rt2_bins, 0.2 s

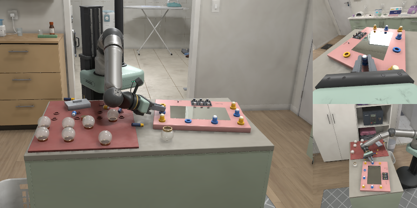R 677 -135 50, 17 92 -34, 98 -18 0, 16. Base. Camera 1679 -988 563, -72 60 -35, 63 78 3

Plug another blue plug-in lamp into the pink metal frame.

0 128 128 121 128 128 128 255 128 128 128
